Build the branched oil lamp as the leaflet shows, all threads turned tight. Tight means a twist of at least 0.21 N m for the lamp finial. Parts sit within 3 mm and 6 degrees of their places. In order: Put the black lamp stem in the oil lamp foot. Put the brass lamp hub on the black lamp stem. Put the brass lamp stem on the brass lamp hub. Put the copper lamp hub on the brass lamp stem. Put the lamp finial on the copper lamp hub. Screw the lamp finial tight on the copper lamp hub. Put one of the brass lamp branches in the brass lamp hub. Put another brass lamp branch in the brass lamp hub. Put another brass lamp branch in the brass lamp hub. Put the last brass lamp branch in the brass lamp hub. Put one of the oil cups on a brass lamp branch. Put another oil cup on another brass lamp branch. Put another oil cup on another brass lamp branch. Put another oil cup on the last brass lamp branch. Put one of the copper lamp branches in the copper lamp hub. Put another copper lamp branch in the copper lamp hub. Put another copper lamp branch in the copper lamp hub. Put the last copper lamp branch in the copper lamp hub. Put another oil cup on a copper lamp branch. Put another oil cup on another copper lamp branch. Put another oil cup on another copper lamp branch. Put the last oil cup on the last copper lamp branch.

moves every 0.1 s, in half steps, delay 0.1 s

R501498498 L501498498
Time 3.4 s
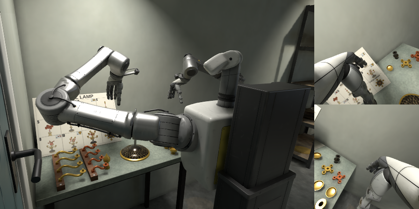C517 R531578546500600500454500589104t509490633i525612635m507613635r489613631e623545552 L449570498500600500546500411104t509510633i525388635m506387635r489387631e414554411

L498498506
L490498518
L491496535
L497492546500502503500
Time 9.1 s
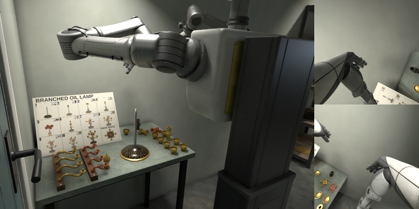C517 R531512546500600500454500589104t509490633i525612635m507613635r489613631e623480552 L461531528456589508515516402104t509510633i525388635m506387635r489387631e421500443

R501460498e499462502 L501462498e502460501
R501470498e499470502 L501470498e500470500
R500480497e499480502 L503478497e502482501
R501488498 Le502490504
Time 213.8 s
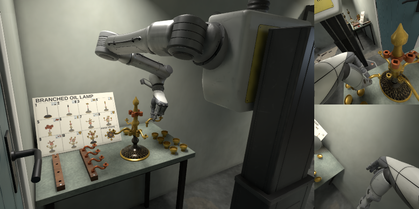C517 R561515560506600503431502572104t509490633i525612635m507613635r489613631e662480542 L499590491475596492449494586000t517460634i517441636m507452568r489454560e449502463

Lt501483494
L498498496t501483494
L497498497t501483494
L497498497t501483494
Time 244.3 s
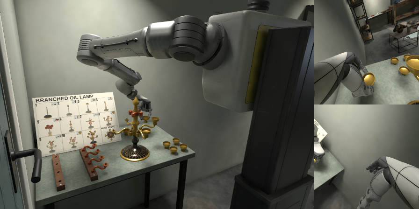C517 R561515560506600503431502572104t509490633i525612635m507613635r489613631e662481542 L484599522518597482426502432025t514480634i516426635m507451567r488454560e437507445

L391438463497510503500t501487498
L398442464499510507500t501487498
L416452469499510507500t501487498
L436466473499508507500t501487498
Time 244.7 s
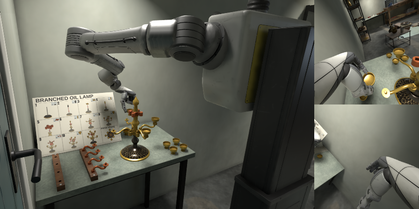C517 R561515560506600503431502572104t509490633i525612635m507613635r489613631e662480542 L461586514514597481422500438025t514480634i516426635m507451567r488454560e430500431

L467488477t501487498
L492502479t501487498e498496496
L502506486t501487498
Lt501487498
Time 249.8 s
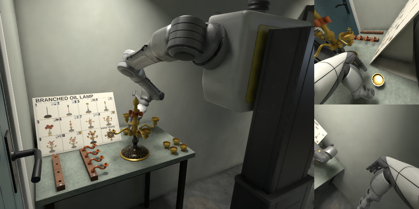C517 R561515560506600503431502572104t509490633i525612635m507613635r489613631e662480542 L464620530470594518521488597039t512487634i516411635m506453580r489457571e470521477

hold
L486516501t500499500i500503500
L471534506t500497500i500505500
L467540508i500505500
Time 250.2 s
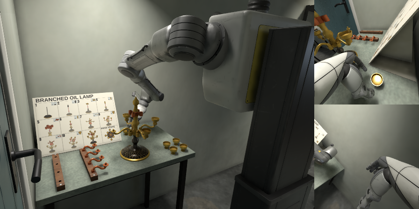C517 R561515560506600503431502572104t509490633i525612635m507613635r489613631e662480542 L463622530470594518521488597038t512487634i516413636m506453580r489457571e471522477

L471532506i500505500
L482522503t500498500i500505500
L489510501i500505500
Lt500497500i500505500
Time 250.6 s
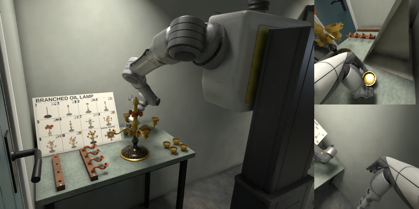C517 R561515560506600503431502572104t509490633i525612635m507613635r489613631e662480542 L458628532470594518521488597032t513484634i516419636m507453580r489457571e476529477

L498498496t501497500i500505500
Lt501496500i500505500
L498498496501498498500t501496500i500506500
L500498497t501496500i500506500
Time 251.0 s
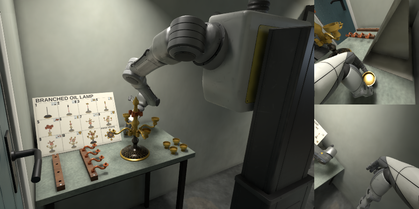C517 R561515560506600503431502572104t509490633i525612635m507613635r489613631e662480542 L457628532470594518521488597026t513481634i516423636m507454580r489457571e476529477

L500498497500500500500t500498500i500503500
Lt500493499i500506498m500499499r500500499
Lt501489498i501510497m500500496r500500497
L500494494t501487498i501511497
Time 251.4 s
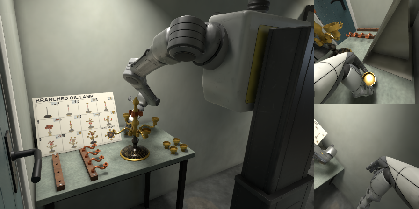C517 R561515560506600503431502572104t509490633i525612635m507613635r489613631e662480542 L457628532470594518521488597025t514480634i516425636m507453580r489457571e476529477

L500488494t501487498i502512497m500500497r500500497
L500480497t501487498m500500497r500500497
L500478497t501488498m500500497r500500497
L500482497t501488498m500500497r500500497
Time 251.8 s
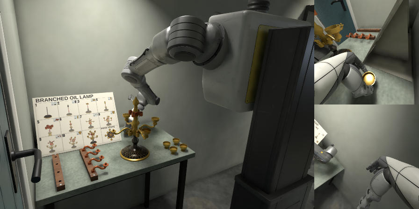C517 R561515560506600503431502572104t509490633i525612635m507613635r489613631e662480542 L457626532470594518521488597024t514479634i517426635m507453575r489457567e475528477

Lt501487498m500500497r500499497
Lt501488498m500500497r500499497
Lt501488498m500500497r500499497
L501494496t501488498m500500497
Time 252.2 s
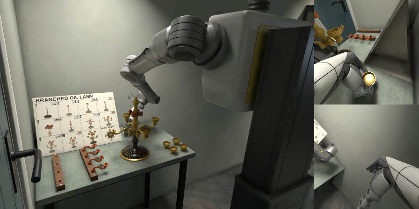C517 R561515560506600503431502572104t509490633i525612635m507613635r489613631e662480542 L457625532470594518521488597024t514479634i517426635m507453571r489456563e474526477

L501478496t501488498m500499497r500499498
L501454496t501488498
L505422491500498500500t501488498m500499499r500498499e469440499
L510396485500492500500t501488498m500499499e462422498
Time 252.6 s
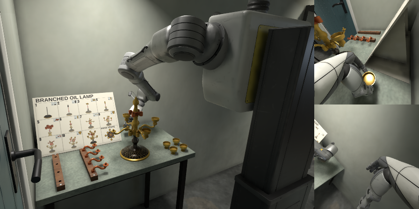C517 R561515560506600503431502572104t509490633i525612635m507613635r489613631e662480542 L458619532470593518521488597024t514479634i517426635m507452568r489455561e471523476

L520372475501474498500t501488498e459412496
L527362463501452496500t501488498e458414487
L530364444502426491500t501488498e448422471
L528380429504406490500t501488498e439432452
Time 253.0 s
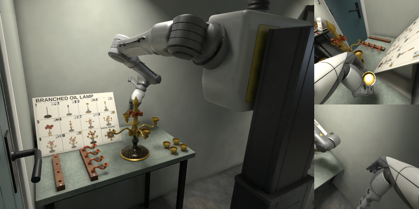C517 R561515560506600503431502572104t509490633i525612635m507613635r489613631e662480542 L463591525467594511490485598024t514479634i517426635m507451567r489453560e458501472

L514404417504394490500t501488498e429444432
Re496498502 L498428411502390491500t501488498e425454416
L481454406498388496500t501488498e425468403
L465474400494388498500t501488498e428478391
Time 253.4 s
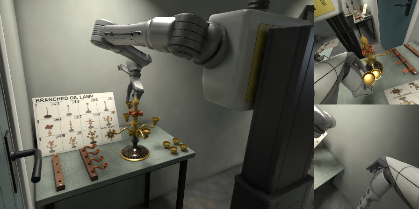C517 R561515560506600503431502572104t509490633i525612635m507613635r489613631e662480542 L465576509470595493432484572024t514479634i517426635m507451567r489453560e446491460

L450498393491390498500t501488498e431488378
L440522384490394496500t501488498e437496365
L446540389491418498500t501488498
L459552401494444498500t501488498
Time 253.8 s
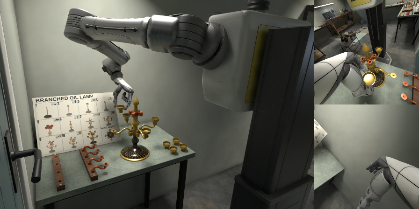C517 R561515560506600503431502572104t509490633i525612635m507613635r489613631e662480542 L455577487485594470401487508024t514479634i517426635m507451567r489453560e432487435

L480546429498472499500t501488498
L494534455t501488498
L503516479t501488498
Lt501488498
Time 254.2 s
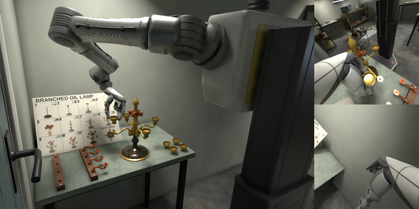C517 R561515560506600503431502572104t509490633i525612635m507613635r489613631e662480542 L451586474491594467401488491024t514479634i517426635m507451567r489453560e427489419

Lt501488498
L500498497t501488498
L501498493t501488498
L503496479t501488498
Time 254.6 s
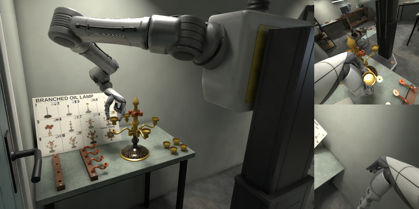C517 R561515560506600503431502572104t509490633i525612635m507613635r489613631e662480542 L451586473491594467401488491024t514479634i517426635m507451567r489453560e427489418

L506496463498502499500t501487498
L506498457t501487498e497490476
L505500461t501488498
L503502476t501488498
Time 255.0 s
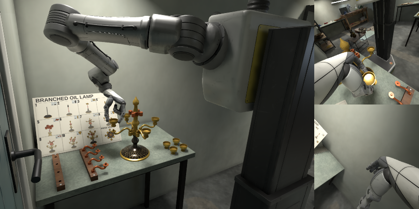C517 R561515560506600503431502572104t509490633i525612635m507613635r489613631e662480542 L452586467491594466401488492024t514479634i517426635m507451567r489453560e426488414

L505508486t501487498
L502512494t501487498
L503514497t501487498
L501516498t501488498
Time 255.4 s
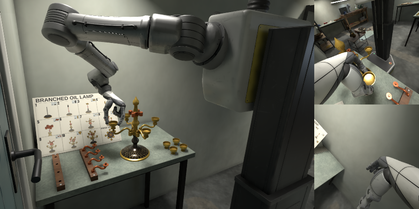C517 R561515560506600503431502572104t509490633i525612635m507613635r489613631e662480542 L452588464491594466401488492024t514479634i517426635m507451567r489453560e426488412

L501514498t501488498
L501508498t501488498
Lt501488498
Lt501488498
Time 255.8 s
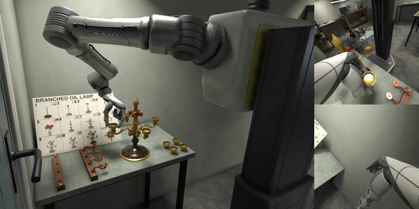C517 R561515560506600503431502572104t509490633i525612635m507613635r489613631e662480542 L452591464492594466401488492024t514479634i517426635m507451567r489453560e426490413

Lt501488498
Lt501488498
Lt501488498
Lt501488498
L503498500t501488498
Lt501488498
Lt501488498
Lt501488498
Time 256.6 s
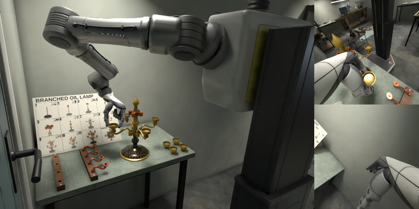C517 R561515560506600503431502572104t509490633i525612635m507613635r489613631e662480542 L453591464492594466401488492024t514479634i517426635m507451567r489453560e426490413

Lt501488498
Lt500494499i500506499
Lt500499500i500501500
L501496498t500501500i500499500
hold
L500490506t500501500i501499500
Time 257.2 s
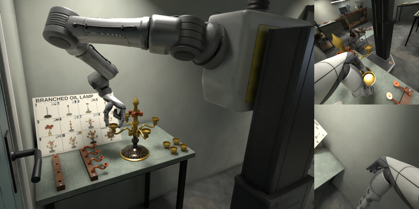C517 R561515560506600503431502572104t509490633i525612635m507613635r489613631e662480542 L452591464492594466401488492026t514480634i516424636m507451567r489453560e426490413

L500480516t500501500i500499500
L492468522500510500500t499504500i500496500
L480460523500524497500t500503500m500500501
L463462521499544492500t500501500i500495500m500501506r500502505e509498550
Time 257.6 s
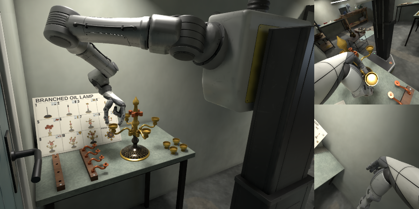C517 R561515560506600503431502572104t509490633i525612635m507613635r489613631e662480542 L451586468490594467401488497030t513483634i517421636m507451567r489453560e426489416

L446474516495564488500t500499500r500503507
L432502515493580486500t500498500m500500506r500502508
L426538515499590489500m500500506r500501506
L429574515506592490500m500500506e521558567
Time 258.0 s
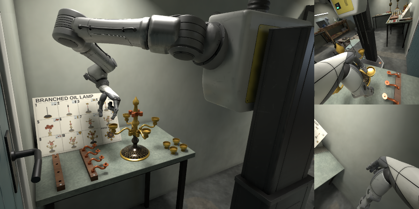C517 R561515560506600503431502572104t509490633i525612635m507613635r489613631e662480542 L441583471485594470406496534032t513483634i517418636m507452573r489456567e428491425

L437600514511584491500m500501505r500500502e522564554
L450610512511568494500r500500501e521572543
L464606505507548498500r500500501e522572535
L477588502503528500500
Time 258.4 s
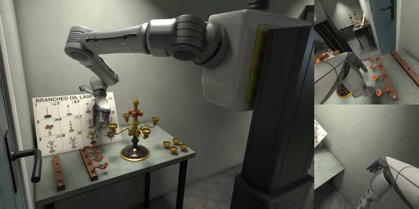C517 R561515560506600503431502572104t509490633i525612635m507613635r489613631e662480542 L427601475480597486439499579030t513482634i517417636m507453580r489456571e432503435

L486562498502512501500
L493538496
L498516496
hold
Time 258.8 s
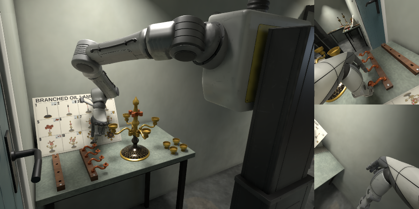C517 R561515560506600503431502572104t509490633i525612635m507613635r489613631e662480542 L424615476479597489449499586030t513482634i517417636m507453580r489456571e435513438

hold
hold
L489516491t501497500i500504500
L479534484502500501500t501493500i499507500
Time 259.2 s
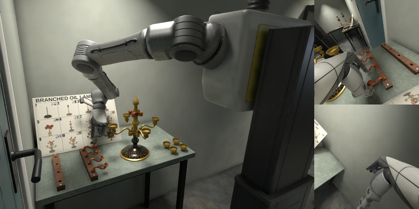C517 R561515560506600503431502572104t509490633i525612635m507613635r489613631e662480542 L424616476479597490449498586030t513482634i517417636m507453580r489456571e435513438

L476542482t502490500i500510500
L479534487t502489500i500511500
L485522490t502490500i500506500
L492510493t501497500i500506500
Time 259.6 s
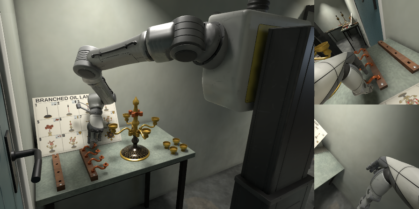C517 R561515560506600503431502572104t509490633i525612635m507613635r489613631e662480542 L419623473479597490449498586016t515473634i517427636m507453580r489456571e436519438

Lt501497500
Li500505499
Lt500493499i501508498m500500498r500500498
Lt500499500i500500499m500500501r500501500
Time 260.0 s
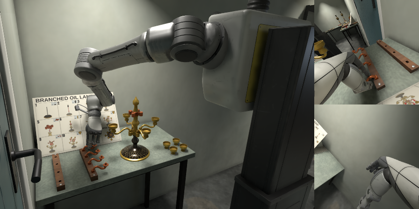C517 R561515560506600503431502572104t509490633i525612635m507613635r489613631e662480542 L418625472478597490449498586008t516467634i517433636m507453580r489456571e437520438

Li500500501m500500501r500500501
Lt500499500i500501501r500500501
Lt501496501
Lt501496500i501506500
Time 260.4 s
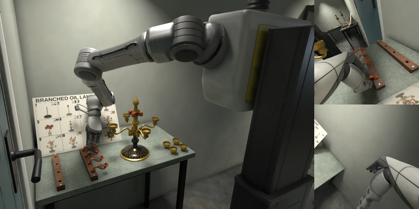C517 R561515560506600503431502572104t509490633i525612635m507613635r489613631e662480542 L418625473478597490449497586005t516465634i517435636m507453580r489457571e437520438

Lt501496500i501505500
Lt501495500i500505500
Lt500496499i500503499
Lt501490497i501509497m500500497r500500498
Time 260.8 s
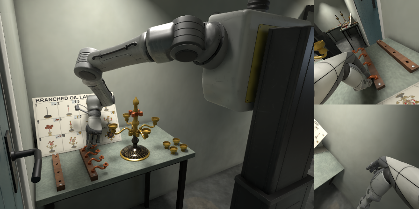C517 R561515560506600503431502572104t509490633i525612635m507613635r489613631e662480542 L418625473478597490449497586000t516462635i518440636m507453580r489457571e437520438

Lt502485494i503514494r500500497
L501498498t502484494i503515493m500500496r500500497
Lt502483494i503517493m500500497r500500497
L501494498t501484495m500500497r500500497
